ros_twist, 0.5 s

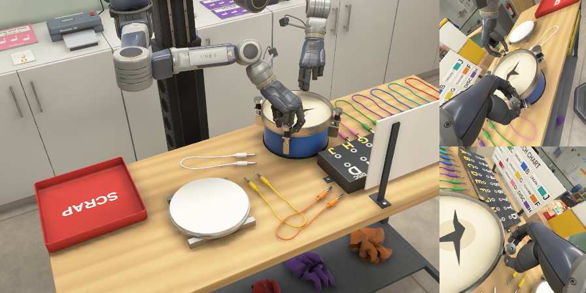R 519 41 134, 0 0 -100, 88 48 0, 30, tips 15 25 124, 24 70 125, 6 70 125, -10 40 65, -22 39 57. L 364 231 134, 0 0 -100, -71 71 0, 19, tips 15 -30 124, 24 -63 125, 6 -65 125, -10 -40 58, -21 -40 52. Base. Camera 1361 -613 866, -71 37 -60, 50 86 -6

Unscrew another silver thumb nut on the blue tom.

right_twist: {linear: {x: 0.002, y: 0.001, z: 0.001}, angular: {x: 0.00, y: 0.00, z: -1.44}}
right_gripper: {position: 0.031}
right_thumb: {thumb_x: 0.000, thumb_y: 0.000, thumb_z: 0.000}
right_index: {index_x: 0.000, index_y: 0.000, index_z: 0.000}
right_middle: {middle_x: 0.000, middle_y: 0.000, middle_z: 0.000}
right_ring: {ring_x: 0.000, ring_y: 0.000, ring_z: 0.000}
right_little: {little_x: 0.001, little_y: 0.000, little_z: 0.004}
left_twist: {linear: {x: -0.001, y: -0.002, z: 0.000}, angular: {x: 0.01, y: 0.00, z: 1.45}}
left_gripper: {position: 0.004}
left_thumb: {thumb_x: 0.000, thumb_y: 0.000, thumb_z: 0.000}
left_index: {index_x: 0.000, index_y: 0.000, index_z: 0.000}
left_middle: {middle_x: 0.000, middle_y: 0.000, middle_z: 0.000}
left_ring: {ring_x: 0.000, ring_y: -0.002, ring_z: -0.002}
left_little: {little_x: -0.001, little_y: -0.002, little_z: -0.002}
cmd_vel: {linear: {x: 0.000, y: 0.000}, angular: {z: 0.000}}
